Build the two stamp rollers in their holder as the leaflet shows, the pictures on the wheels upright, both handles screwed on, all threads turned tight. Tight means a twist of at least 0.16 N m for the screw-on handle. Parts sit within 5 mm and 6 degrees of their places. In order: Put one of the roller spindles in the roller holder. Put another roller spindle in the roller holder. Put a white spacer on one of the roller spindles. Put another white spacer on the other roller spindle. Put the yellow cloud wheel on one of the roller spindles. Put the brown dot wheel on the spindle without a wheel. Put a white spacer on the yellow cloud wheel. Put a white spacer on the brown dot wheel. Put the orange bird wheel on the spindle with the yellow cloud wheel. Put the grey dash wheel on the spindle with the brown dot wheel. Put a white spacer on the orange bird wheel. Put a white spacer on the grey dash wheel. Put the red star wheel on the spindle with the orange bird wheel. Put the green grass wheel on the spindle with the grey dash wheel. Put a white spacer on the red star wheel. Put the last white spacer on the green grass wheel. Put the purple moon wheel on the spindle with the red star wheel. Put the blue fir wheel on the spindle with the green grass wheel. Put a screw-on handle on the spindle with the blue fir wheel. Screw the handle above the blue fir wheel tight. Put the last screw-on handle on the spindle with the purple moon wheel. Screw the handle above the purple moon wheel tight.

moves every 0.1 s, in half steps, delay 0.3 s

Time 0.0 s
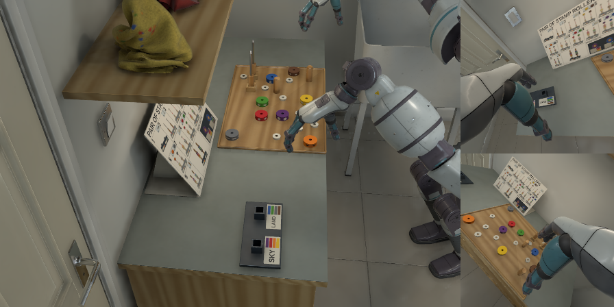C543 R575736688500600500402500479119t521486652i530630654m506630655e671712781 L547741524500600501598500520119t522514652i530370654m506370654e653743466

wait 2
L500502500
R500502500e500498500 Le502498500
Re500498502
hold
Re500492502 Le506492500
hold
Re502488502 Le510484497
Re500492502 L500506500e510488497
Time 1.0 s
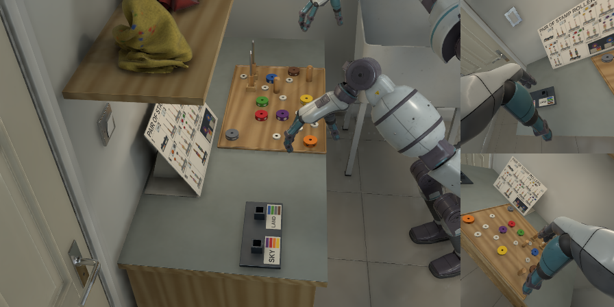C543 R575736688500600500402500479119t521486652i530630654m506630655e671712781 L547741524500600501598500521119t522514652i530370654m506370654e653742466

Re502486504 Le512482497
Re500488504 Le510486499
Re502488504 Le512482497
R500502500e502488504 L500502500e512482497
Re502488504 Le512482497
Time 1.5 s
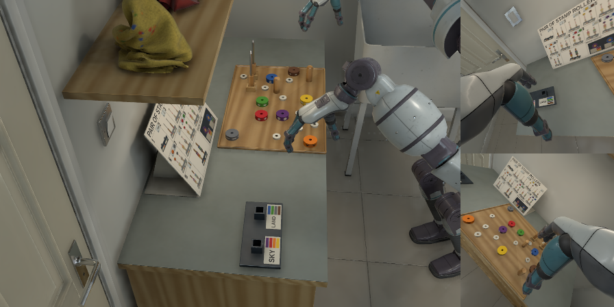C543 R575736688500600500402500479119t521486652i530630654m506630655e671709782 L547741524500600501598500521119t522514652i530370654m506370654e655739466

Re500486504 Le512480499
Re500486504 Le512478499
Re502484504 Le514476499
Re502484502 Le514476497
Re502484502 Le514476497
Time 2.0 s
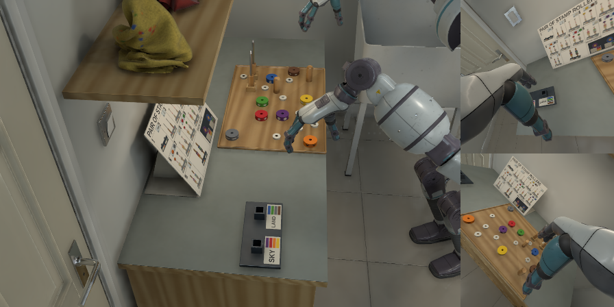C543 R575736688500600500402500479119t521486652i530630654m506630655e671706782 L547741524500600500598500521119t522514652i530370654m506370654e658734466

Re502482502 Le512476499
Re504478502 Le514474499
Re504476502 L500502500e514474499
Re504476502 Le514474499
Re504472502 Le512474501
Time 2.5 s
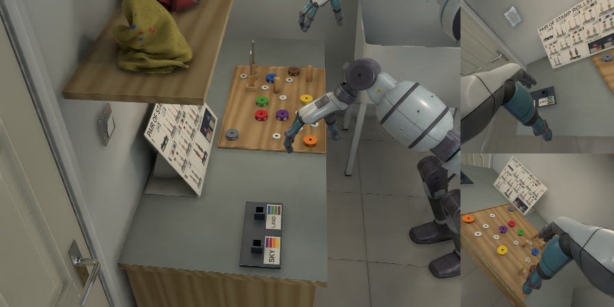C543 R575736688500600500402500480119t521486652i530630654m506630655e672701783 L547741524500600500598500521119t522514652i530370654m506370654e661728465

Re506464502 Le514472501
Re508454501 Le514470501
R502500500e508446501 Le514470501
Re506440500 Le514470503
Re506426498 Le514466505
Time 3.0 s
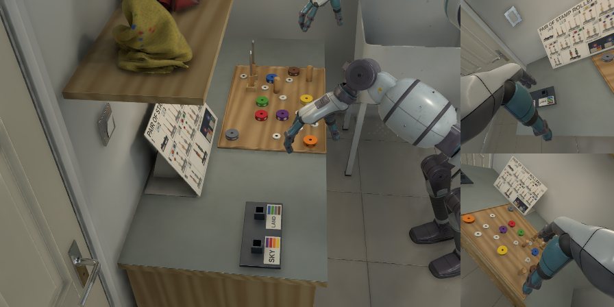C543 R575736688500600500402500479119t521486652i530630654m506630655e673694784 L547741524500600501598500521119t522514652i530370654m506370654e664721465

Re504416496 Le514464505
R500500500e502422494 Le514468505
Re500432494 Le512470505
Re498438494 Le512472505
Re495442492 Le510474505
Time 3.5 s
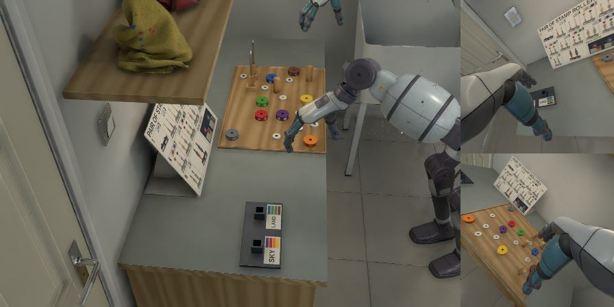C543 R575736688500600500402500479119t521486652i530630654m506630655e675676783 L547741524500600501598500521119t522514652i530370654m506370654e668712466

R500498500e495448492 L500498500e510476505
Re495452492 Le508478505
Re496458494 L500496500e508478505
R500498500e496464494 Le508482505
Re498470496 L500496498
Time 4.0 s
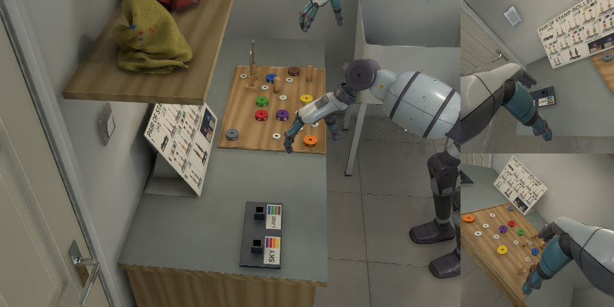C543 R575736688500600500402500479119t521486652i530630654m506630655e674659781 L547742524500600501598500521119t522514652i530370654m506370654e671706468

R500496500e498476496 L500496500
Re498482496
hold
hold
hold
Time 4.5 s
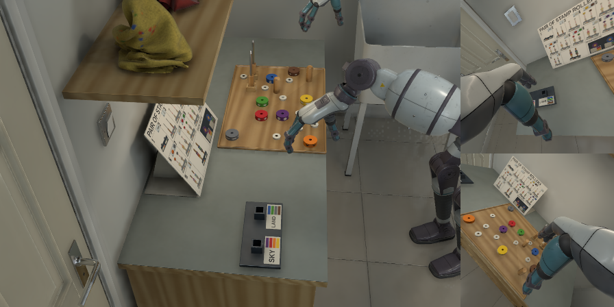C543 R575736688500600500402500479119t521486652i530630654m506630655e672650780 L547742524500600501598500521119t522514652i530370654m506370654e672701469

hold
hold
hold
hold
B501502499
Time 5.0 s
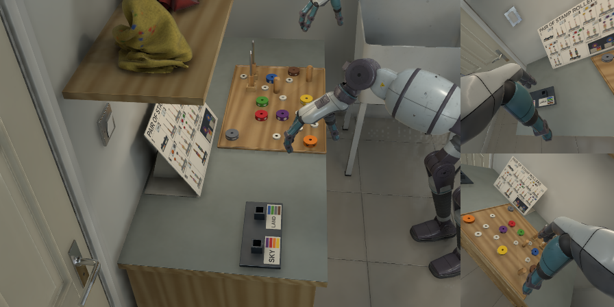C543 R575736688500600500402500479119t521486652i530630654m506630655e672648779 L547741524500600501598500521119t522514652i530370654m506370654e673700469

B503505497
B506509495
B509513493
B512517490
B514521488
B517524486
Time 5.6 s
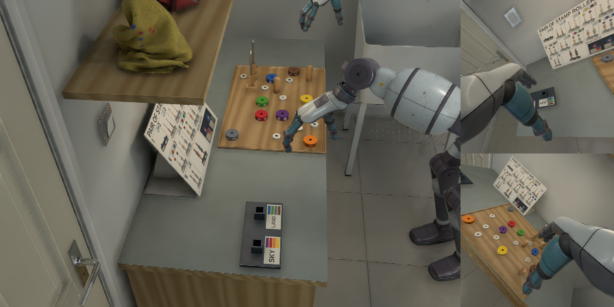C543 R575736688500600500402500480119t521486652i530630654m506630655e673648778 L546741524500600500598500520119t522514652i530370654m506370654e671700468

B519528485
B521530483
B522533481
B524535480
B526537479
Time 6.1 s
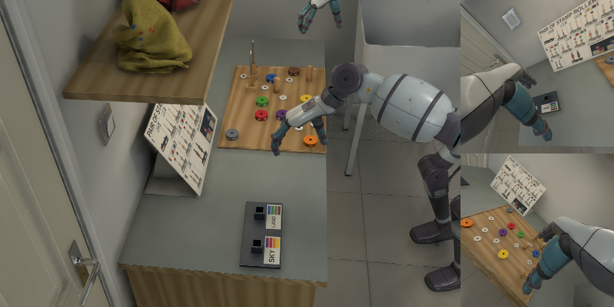C543 R573736682500600500401500484119t521486652i530630654m506630655e674649768 L537741520500600500599500516119t522514652i530370654m506370654e659700459

B527538478
B528540477
B528541477
B528541477
B528540477
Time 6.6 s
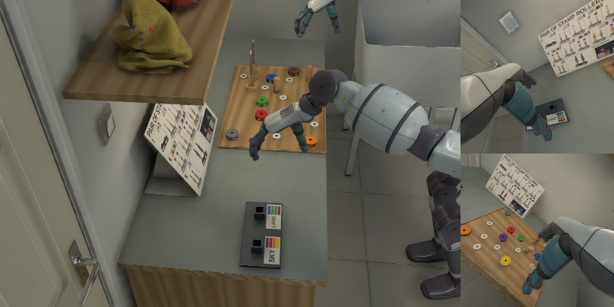C543 R569736674500600500400500491119t521486652i530630654m506630655e676649752 L521741514500600501600500509119t522514652i530370654m506370654e639700445

B528540477
B527539478
B526538478
B525536479
B524534481
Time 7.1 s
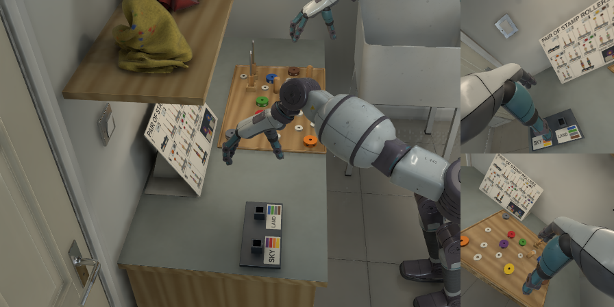C543 R564735664500600500400500500119t521486652i530630654m506630655e677649734 L503741509500600501600500500119t522514652i530370654m506370654e615700430

B522532482
B520529484
B518526485
B515523487
B513519489
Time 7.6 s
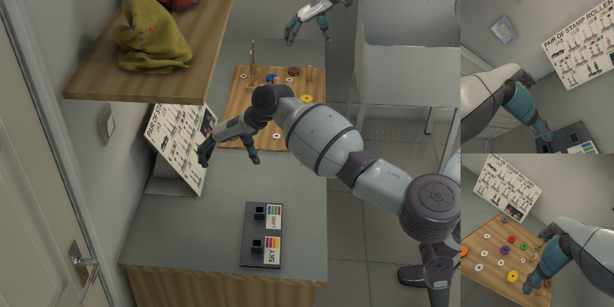C543 R558736656500600500400500507119t521486652i530630654m506630655e676649718 L487741505500600501600500493119t522514652i530370654m506370654e592700419

B510515491
B508511494
B505508496
hold
hold
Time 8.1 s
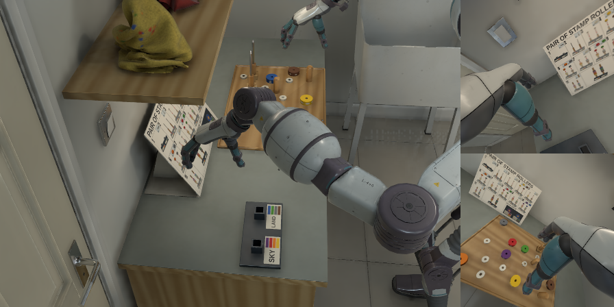C543 R555735651500600500401500511119t521486652i530630654m506630655e675648708 L477741504500600501599500489119t522514652i530370654m506370654e578700413

hold
hold
hold
hold
hold
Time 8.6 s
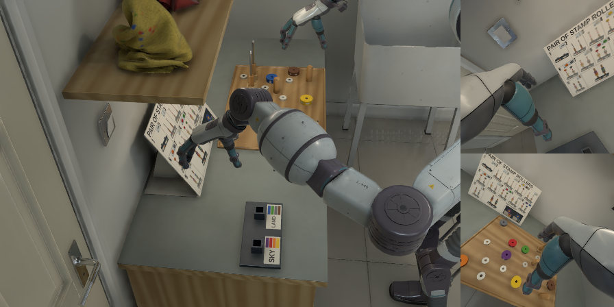C543 R554736650500600500401500512119t521486652i530630654m506630655e675648706 L475741504500600501599500488119t522514652i530370654m506370654e576700412

Ri499500500m500494500
Ri496500500m500465495
Ri493500499m501435470
Ri493500499m502436449
Rm503461446
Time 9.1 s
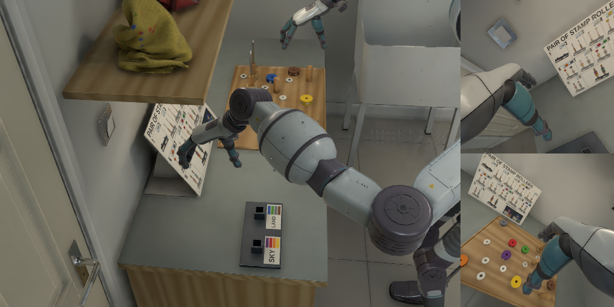C543 R554736650500600500401500512119t521486652i530630654m506629654e675648706 L475741504500600501599500488119t522514652i530370654m506370654e576700412

Rm502487466
hold
hold
hold
hold
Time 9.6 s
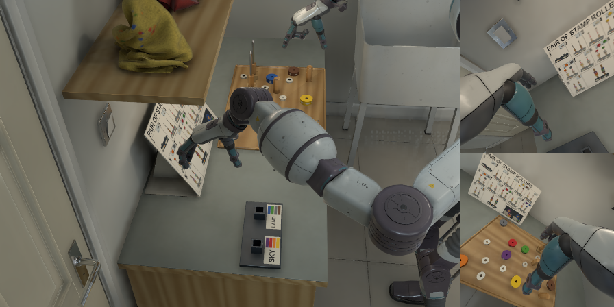C543 R554736651500600500401500512086t521486652i522629653m508556597e675648706 L475741504500600501599500488119t522514652i530370654m506370654e576700412

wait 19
Re504520505
Re508540508
Re508552510
Re508552510
Re507540506
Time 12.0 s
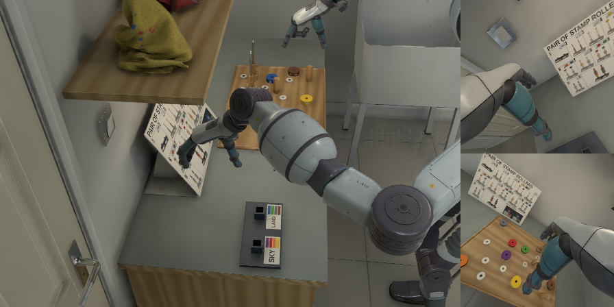C543 R554736650500600500401500512085t521486652i522629653m509555593e675650706 L475741504500600501599500488119t522514652i530370654m506370654e576700412

Re504528505
Re502532506
Re504526505
R500500500e502520504
Re502520504
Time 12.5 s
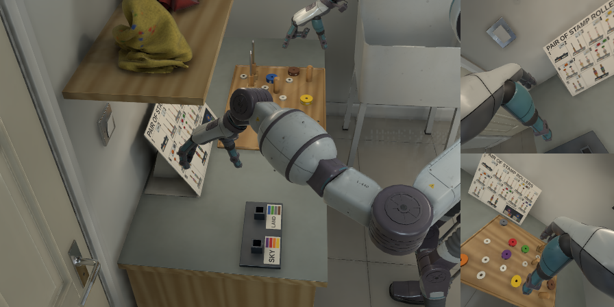C543 R554736651500600500401500512085t521486652i522629653m509555593e677661708 L475742504500600500599500488119t522514652i530370654m506370654e576701412

Re503522501 Le498504501
hold
Re501512502 Le502498504
hold
Re504516498
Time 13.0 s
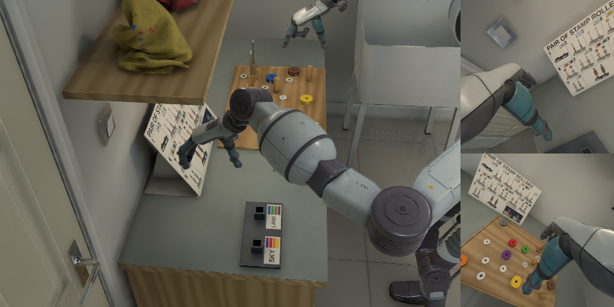C543 R554735651500600500401500512085t521486652i522629653m509555593e678667709 L475741504500600501599500488119t522514652i530370654m506370654e576701412

hold
Re502514499
Le499492498
Re500512500 Le500492500
hold
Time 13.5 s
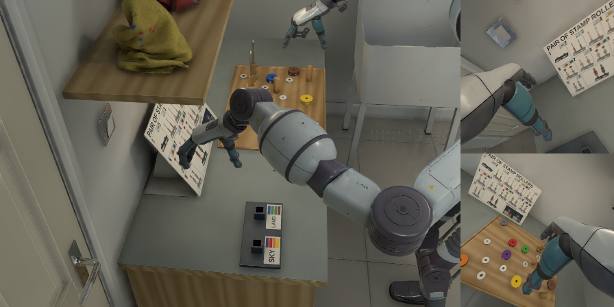C543 R554736651500600500401500512085t521486652i522629653m509555593e678670709 L475741504500600501599500488119t522514652i530370654m506370654e576701412

hold
Re501512497
hold
hold
hold
